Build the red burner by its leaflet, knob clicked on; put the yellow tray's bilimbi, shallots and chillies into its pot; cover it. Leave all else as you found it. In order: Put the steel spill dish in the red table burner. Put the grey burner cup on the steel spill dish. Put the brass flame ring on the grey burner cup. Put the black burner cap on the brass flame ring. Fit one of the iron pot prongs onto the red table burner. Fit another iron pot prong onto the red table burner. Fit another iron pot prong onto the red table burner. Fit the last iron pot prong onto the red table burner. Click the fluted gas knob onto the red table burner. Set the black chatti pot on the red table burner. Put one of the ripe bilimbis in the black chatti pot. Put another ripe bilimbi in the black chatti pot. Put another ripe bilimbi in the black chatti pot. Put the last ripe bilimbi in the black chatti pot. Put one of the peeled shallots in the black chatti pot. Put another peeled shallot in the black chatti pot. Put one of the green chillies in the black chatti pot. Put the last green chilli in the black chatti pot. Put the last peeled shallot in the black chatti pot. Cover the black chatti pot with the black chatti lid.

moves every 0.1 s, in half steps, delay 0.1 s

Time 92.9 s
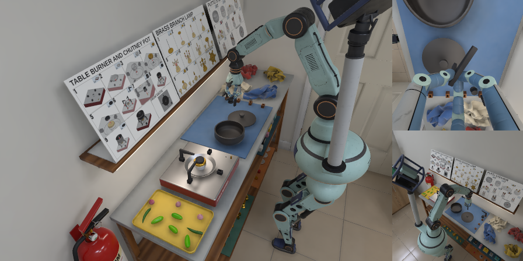C538 R538693566496600501446497584003t500486646i505504646m495505645e598582521

R474494397494528501500
R474492397494528501500
R474492397494528501500
R472494396494528501500
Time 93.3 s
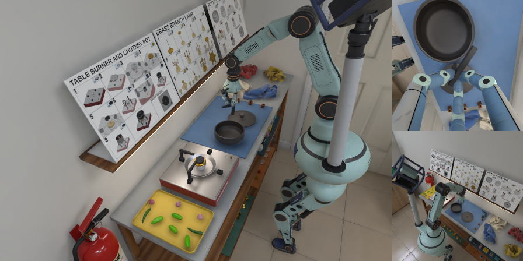C538 R534692546496600498463500593003t500486646i505504646m495505645e599579512

R472494396492528500500
R474492399492528500500
R474492397494528501500
R474494397494526501500
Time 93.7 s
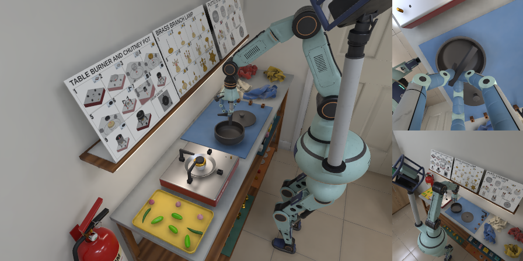C538 R527690520495600495486505599003t500486646i505504646m495505645e599578505

R474494399492526498500
R474494397492528498500
R474494397494528501500
R474494399494528501500
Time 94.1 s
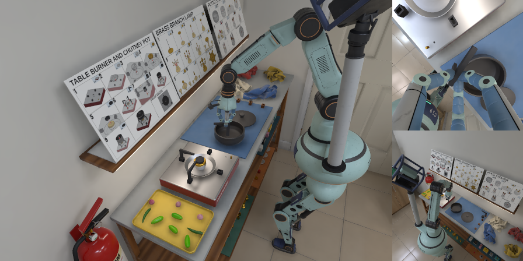C538 R522689497494600492507509599003t500486646i505504646m495505645e597578499

R474492399492528498500
R472494396492528498500
R474498399492528498500
R477518405494526499500
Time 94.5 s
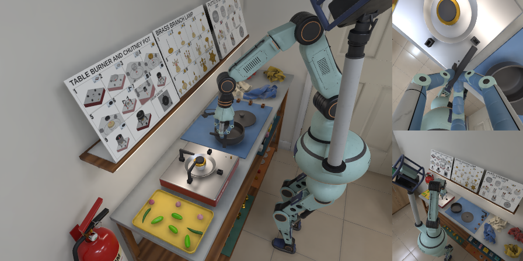C538 R517688477493599489525512596003t500486646i505504646m495505645e593580492

R477540414494522499500
R484552438494516499500
R491552465496510501500
R496530489
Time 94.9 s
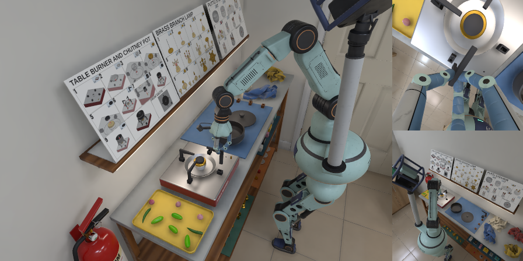C538 R512695456493599487543515589003t500486646i505504646m495505645e585585485

R500510498
hold
hold
R500506502494504501500
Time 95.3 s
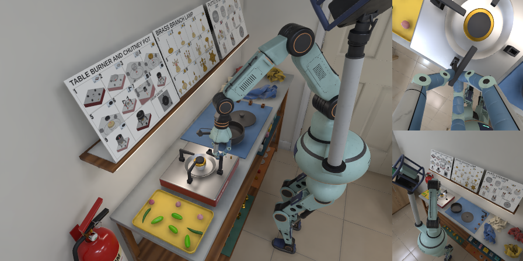C538 R512699454492599486545516588003t500486646i505504646m495505645e583586484

R498512502489506502500
R497510504492504500500
R500506502
R502502502
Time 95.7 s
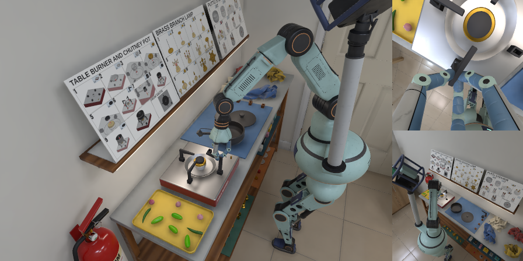C538 R511701454491598481547521586003t500486646i505504646m495505645e583586485

R502502502502500500500
R499502496509500496500
R494502489516500491500
R491506484520500490500
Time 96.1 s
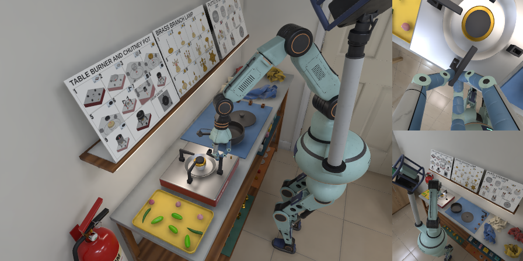C538 R511701454492598484548518586003t500486646i505504646m495505645e582587485

R491506484520500492500
R496504491511500494500
R498500498
hold
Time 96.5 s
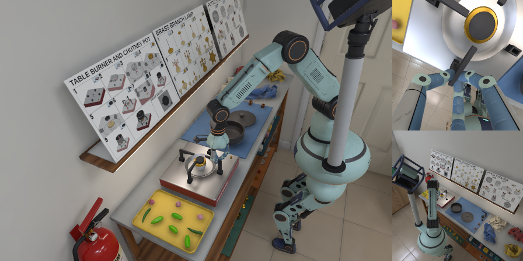C538 R510702452499600496548504587003t500486646i505504646m495505645e578591480

hold
R500512500
R500524500t500517491i482488486m517489487
R500518500t500506497i493496496m506496496
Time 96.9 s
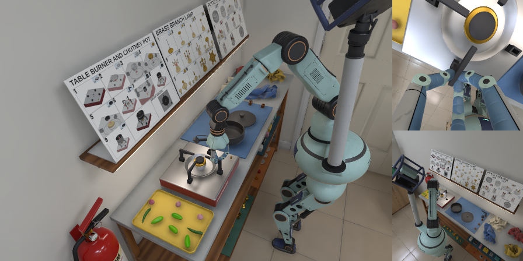C538 R510703452499600496548504587003t500486646i505504646m495505645e577592479

Rt500499500i501500500m499500500
Rt500497500i503501500m497501500
Rt500495500i504502500m496502500
Rt500491500i511506500m490505501
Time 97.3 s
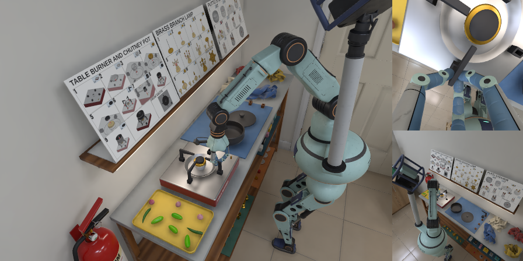C538 R510706452499600496548504587007t500484647i507506646m493506645e576592479

Rt500491499i511505500m489505501
Rt500498500
Rm495502501
hold
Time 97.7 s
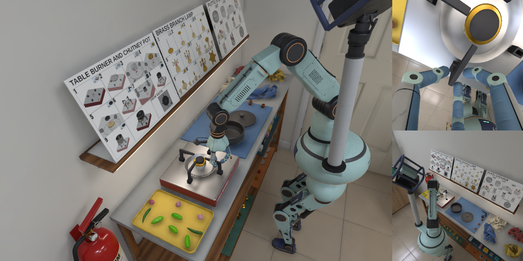C538 R510706452499600496548504587027t500475646i517510646m483510646e576592479

hold
hold
R500474500
R501448504
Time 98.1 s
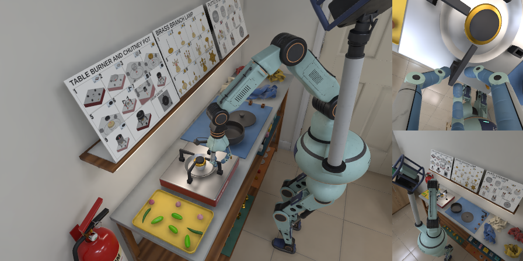C538 R510705452499600496548504587028t500478647i519511646m481511646e576592479

R505442526502494502500
R510456553504486503500
R512478582504478503500
R514498601505474505500t500499500m499500500
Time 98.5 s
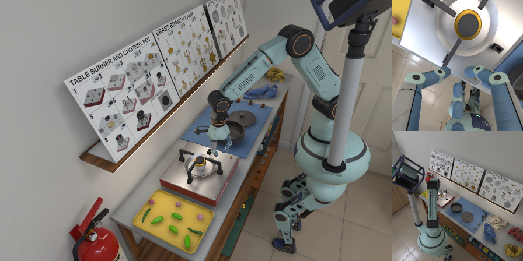C538 R511694460497600497542504591028t500478647i519511646m481511646e582587483

R515508607507472506500
R517510606507472506500
R517510606507474504500
R515510605507474504500i501501501
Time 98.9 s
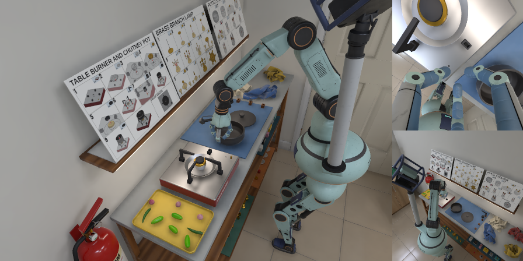C538 R514696481493600500524502597029t500477647i519511646m480511646e588583492

R516510610507472504500
R517510608507472506500
R515510607509472506500
R515510605509472504500t500499500i501500500m499501500
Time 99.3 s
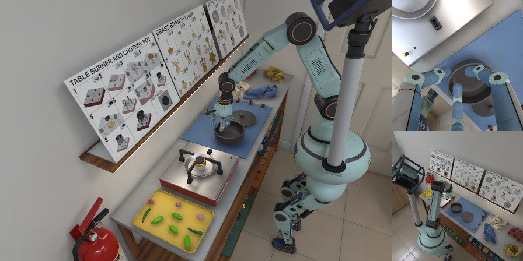C538 R517698507489599503501497600030t500477647i520512647m480511646e591581500

R515510605510474502500
R517510608510474502500
R516510610509472504500
R517510608511472504500m499500500
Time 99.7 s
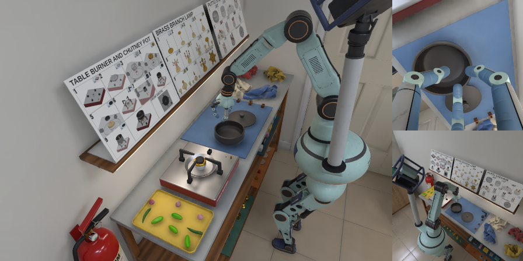C538 R520701531485599507481491598032t500476647i521512647m480512647e592582507

R515510605512472502500
R515510605512474502500
R517510608510474502500
R517510608510472502500t500499500i501501500
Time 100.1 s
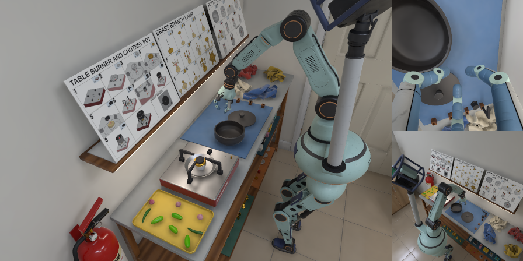C538 R524703555481598510461483591032t500476647i521512647m479512647e593584516

R516510610512472502500
R515510607512474502500
R515510605512474502500
R517510606514474501500
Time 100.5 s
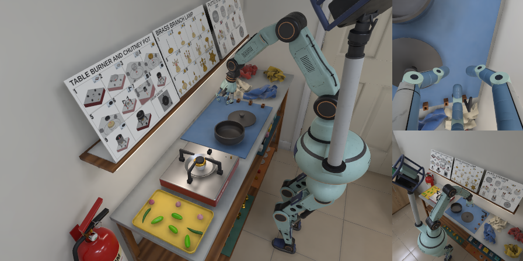C538 R527705579477596513444476579034t500475647i522513647m479512647e592588526

R517510608514474501500
R515510605512474500500t500499500m499501500
R517512608512474500500
R516512610514474501500
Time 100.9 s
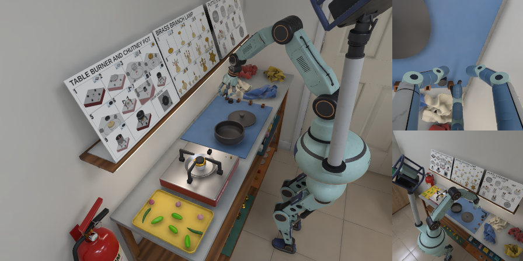C538 R530707602473595517430469564034t500475647i522513647m478512647e592595538

R515510605514474501500
R516512601514474501500
R512518582512480500500
R507522555508488502500
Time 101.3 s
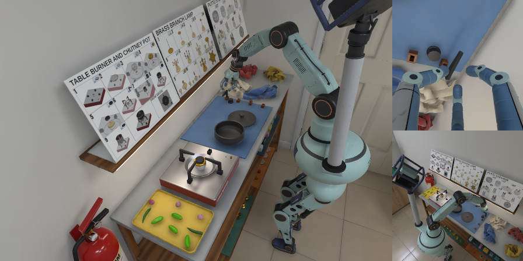C538 R533710625469593520419464546035t500474647i522513647m478513647e593604550

R505514527504494501500
hold
R500500500502500500500
hold
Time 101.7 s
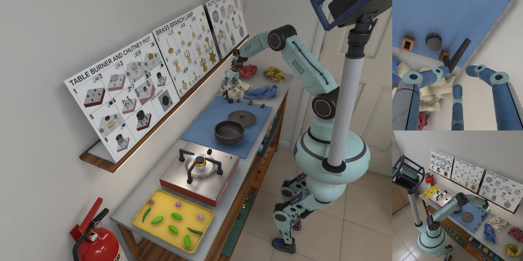C538 R534712630468593521417462542035t500474647i522513647m478513647e593609555

R498504500
R498518500502502498500
R496534499504502499500t500501500i499499500
R496538499t500505498i493496497m506496498
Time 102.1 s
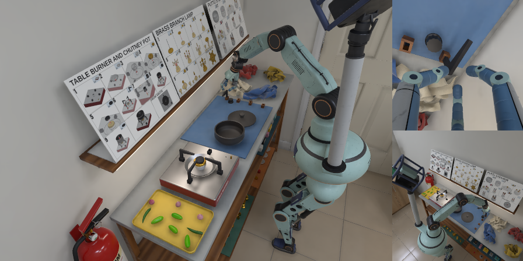C538 R534715630469592522417462542035t500474647i522513647m478513647e593610555

R498532500t500503500i498499500m502499500
R500518500t500506498i492496497m507496497
R500506498t500498501i501501501m499501501
Rt500499501i502501501m499501501
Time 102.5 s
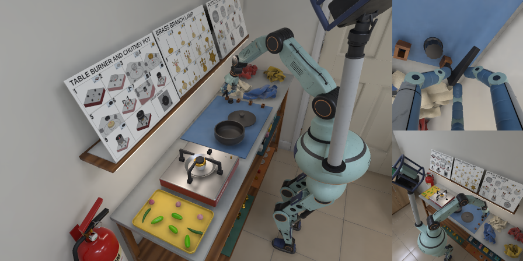C538 R533720631469592523417462541024t500479645i516510645m482510645e591613556

Rt500502501i499499501m501499501
Rm503498501
Rt500505500i496497500m504498500
Rt500505500i496498500m504498500
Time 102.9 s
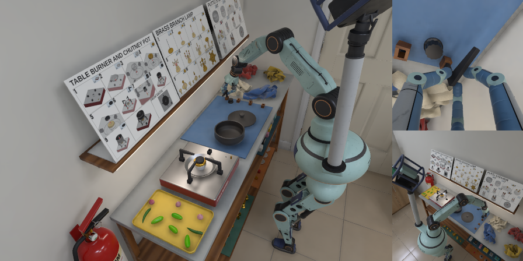C538 R533720630469592523417462541022t500481646i516509646m483510647e591613556

Rt500505500i496498500m505497500
Rt500505500i496498500
Rt500499500i496497500m504497500
Rt500499500i495497500m505497500
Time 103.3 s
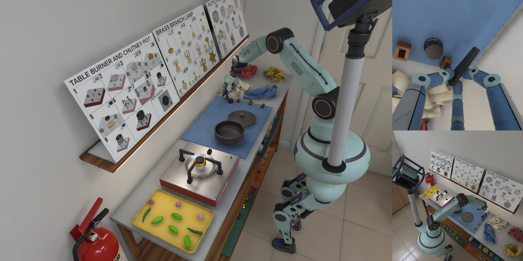C538 R533720630469592523417462541014t500485647i512508647m487508647e591613556

Ri495496499m506496499
Ri495496499m506496499
Ri494496499m506496499
Rt500502499i496497499m504497499
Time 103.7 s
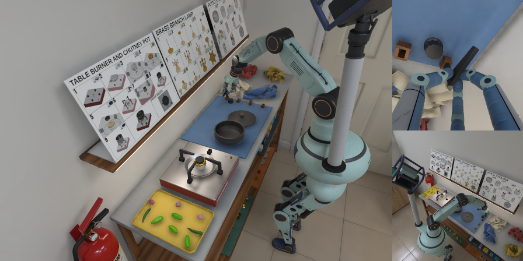C538 R533720630469592523417462541009t500483647i508505647m492505647e591613556

Rt500510496i490493493m510493493
Rt500518491i481488485m519488485
Rt500523487i475485478m525485478
hold
